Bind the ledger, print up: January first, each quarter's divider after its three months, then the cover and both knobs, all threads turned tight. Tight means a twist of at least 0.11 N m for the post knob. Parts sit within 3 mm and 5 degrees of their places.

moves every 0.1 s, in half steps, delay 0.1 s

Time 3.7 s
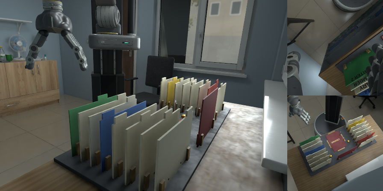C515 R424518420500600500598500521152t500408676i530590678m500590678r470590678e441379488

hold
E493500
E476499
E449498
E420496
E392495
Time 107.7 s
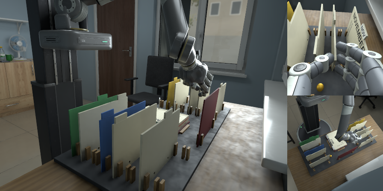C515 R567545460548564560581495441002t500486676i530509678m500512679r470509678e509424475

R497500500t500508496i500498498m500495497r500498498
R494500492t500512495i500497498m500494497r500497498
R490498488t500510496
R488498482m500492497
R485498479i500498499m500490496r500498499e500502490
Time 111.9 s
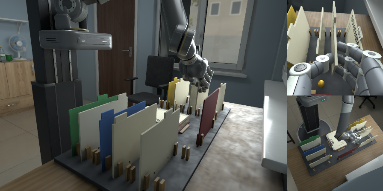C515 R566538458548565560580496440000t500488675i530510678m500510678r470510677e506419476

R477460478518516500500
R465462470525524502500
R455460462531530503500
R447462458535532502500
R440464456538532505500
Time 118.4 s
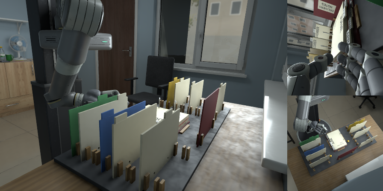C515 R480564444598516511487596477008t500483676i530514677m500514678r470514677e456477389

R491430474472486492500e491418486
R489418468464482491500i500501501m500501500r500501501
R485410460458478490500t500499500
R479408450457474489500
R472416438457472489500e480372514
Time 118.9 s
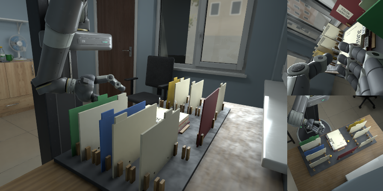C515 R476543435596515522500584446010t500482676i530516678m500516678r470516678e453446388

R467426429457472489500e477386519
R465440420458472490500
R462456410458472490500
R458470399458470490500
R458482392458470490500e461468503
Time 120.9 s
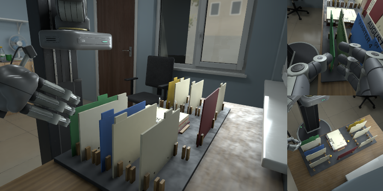C515 R449543370554557562578493438011t500482676i530516678m500516678r470516678e438431387

hold
hold
R500498503t500504500i500495500m500495500r500495500
R500500503t500505500m500494500r500494500
R500500503t500505500i500494500r500494500
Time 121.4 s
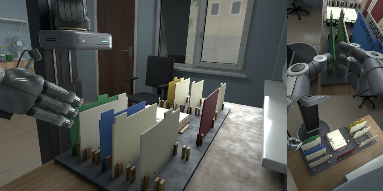C515 R450544372555557562578493438007t500483676i530514678m500514679r470514679e439431387

R498500501t500505500i500494500m500494500r500494500
R498500501t500505500
R497500500t500502499i500499499m500498499r500498499
R495500497t500506497i500498498m500496497r500498498
R492500491t500510495i500497497m500493496r500496497
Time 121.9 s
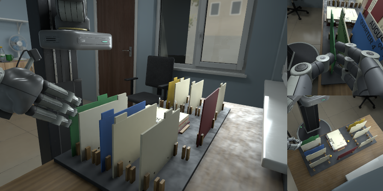C515 R449545371555557562578493438000t500488676i530507678m500511679r470507678e439431387

R489498483t500510495i500496498
R489498481m500491497r500497499
R489500483498500501500r500497499e497510497
R491500489
Rm500490496
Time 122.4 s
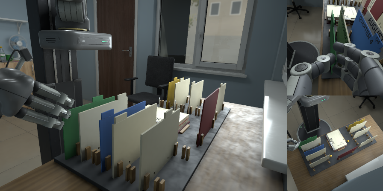C515 R447544367554557561578493438000t500490675i530504675m500511679r470504676e437433386

R499500498
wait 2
Rt500506497m500493497r500498499
Rt500502499m500497499r500499500
Rt500499500i500501500m500501500r500501500
Rt500498500i500503500m500502500r500502500
Rt500497500i500504500m500503500r500504500
Rt500496500i500505500m500504500r500505500
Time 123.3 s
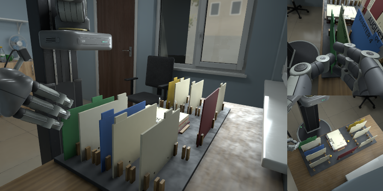C515 R446545367554557561578493438002t500488675i530505675m500513679r470505676e437433386

Rt500495500i500507501r500508501
Ri500507502r500507501
Ri500506502m500501499r500506501
Rt500498501i500504502m500500499
Rr500502501
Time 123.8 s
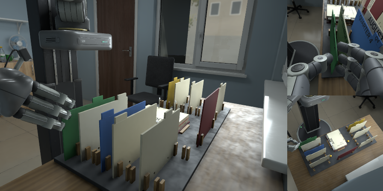C515 R446544367554557561578493438010t500483675i530514677m500516678r470514677e437433386

R501498502
Ri500501500
R502500506
R504504507
R505512509500500497500
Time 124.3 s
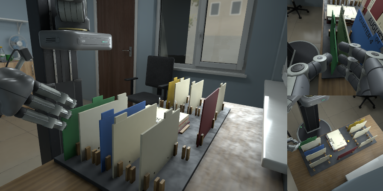C515 R447545368554557561578493438011t500482676i530516678m500516678r470516678e437432387

R506520511
R505524509
R506522508499500498500
R504514505
R501504502
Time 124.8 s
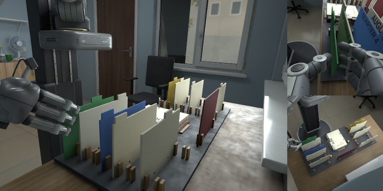C515 R448550370555556561578492438011t500482676i530516678m500516678r470516678e437435386

hold
hold
Rt500505500i500495500m500495500r500495500
R501500502
R501502502t500505500r500494500
R501502502t500505500i500495500m500495500r500494500
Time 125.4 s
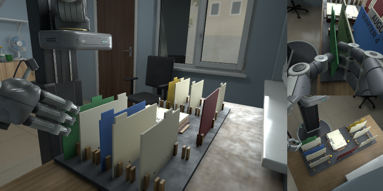C515 R449550370555556561578492438003t500486676i530511678m500512678r470511678e438436386

Rt500505500i500495500m500495500
R500500500t500501499i500499500m500501500r500499499
R499500498t500511495i500496498m500496498r500494497
R499498498t500521489i500490495m500491495r500489494
R499488498t500527484i500486493m500486493r500485493
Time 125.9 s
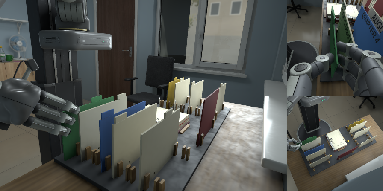C515 R448550370555556561578492438000t500488676i530510678m500510678r470509678e437436386

R500476500t500526485
R500458500i500485493r500485494e506468511
R501442502e507458515
R503440503503500500500
R508444509507502499500
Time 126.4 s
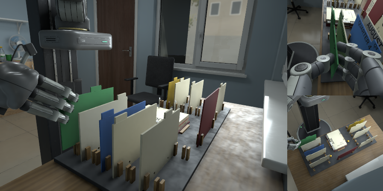C515 R449540370555557561578491438000t500489675i530509678m500509677r470509678e438429388

R518444522516506500500
R528444534527512501500
R537448545535516502500
R543452552541520502500e512488508
R547462557544522503500
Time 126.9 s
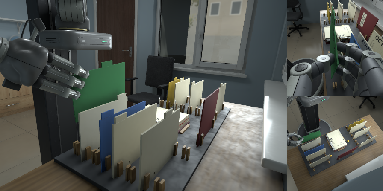C515 R457523380563541566569511428000t500489675i530509678m500509677r470509678e440419393

R551474559544526506500
R550488557543530508500
R547498554540532508500e532510504
R547506554539532509500e541516505
R546512558540532511500
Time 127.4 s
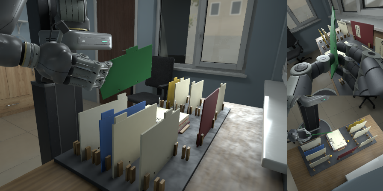C515 R471520396578522558545545423000t500489675i530509678m500509677r470509678e449419395

R544514562540532511500
R541516565539530509500
R540518568539530509500e544530506
R540524571539532509500e546536506
R537532573539532509500e544548503
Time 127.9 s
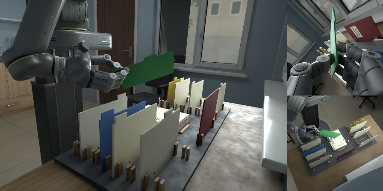C515 R482524412591513541519573435000t500489675i530509678m500509677r470509678e458424396

R533536577539530509500
R531542575540530511500
R530548574540530511500
R526552569536528509500e515582490
R523552562533526509500e504582489
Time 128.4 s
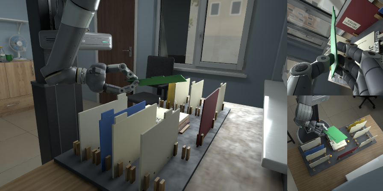C515 R492537434598511514494595468000t500489675i530509678m500509677r470509678e469446395

R516550551529522507500e498576488
R515548540524518506500e486566486
R509540524514510504500e487550490
R503532513507504502500e503536500
R501518504504502502500
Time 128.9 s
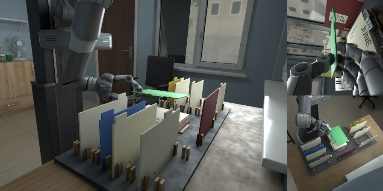C515 R496549442599514502487598487000t500489675i530509678m500509677r470509678e466461392

R501504502
hold
hold
R500506497498498501500
R500512497498500504500
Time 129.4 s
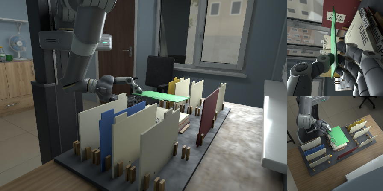C515 R496550443599514502486598489000t500489675i530509678m500509677r470509678e467464393

R502516496498500504500
R502514496498500504500
R502512496
R500510497
R501506502
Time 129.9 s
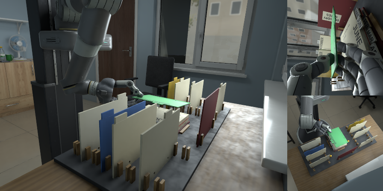C515 R496554442598518502483598487000t500489675i530509678m500509677r470509678e470465395

R501504504
R498504504
R497504503
R496504498
R497504497
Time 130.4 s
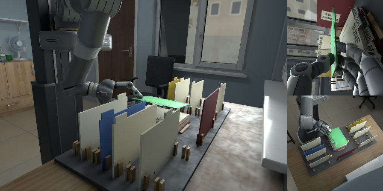C515 R496556442598518501483598487000t500489675i530509678m500509677r470509678e470467395

R499508498495500504500
R500512503489500506500
R501514504488500507500t500525487i500484492m500487495r500485493
R503514503489500506500
R501508502494500505500
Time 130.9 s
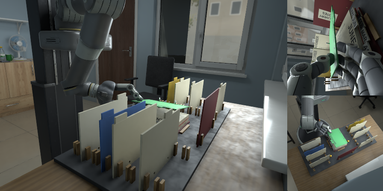C515 R496559443597522500478595479000t500489675i530509677m500509677r470509678e472468396

hold
hold
R499500498t500519491i500488495m500491496r500488495
R500502500t500507497i500496498m500497498r500496498
R498502501t500499500i500501500m500501500r500501500
Rt500498500i500502500m500502500r500502500
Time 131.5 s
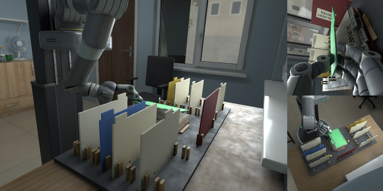C515 R496560443597524500477595479000t500488676i530510678m500510677r470509678e473468397

R497498500t500497500i500503500m500503500r500503500
R496498501t500496500i500503500m500504500r500504500
R489500506
R482502510t500498500m500502500
R473512512
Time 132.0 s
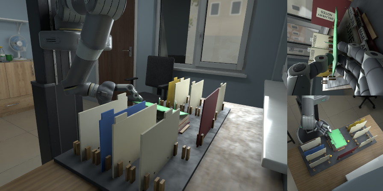C515 R495560443597524500477595479007t500484676i530514678m500514678r470513678e472469396

R469522516e466542487
R472522516e467544491
R473520512i500500499e472534492
R472518500e475524492
R470514491
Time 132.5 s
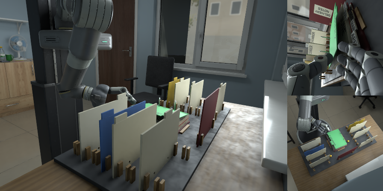C515 R487564447597523499477595479008t500483676i530515678m500515678r470514678e463478392

R473504489499498498500
R480492491496496498500r500502500
R491486495492492499500t500499500m500501500
R503482500486486499500i500501501
R512480505480480498500
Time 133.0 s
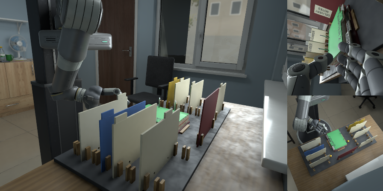C515 R481564445597522503479594473009t500483676i530515677m500515678r470516678e458476390

R519476507475476498500
R530472511471470496500
R538468515468466496500
R547468519465466495500
R549468519465466495500e578428557
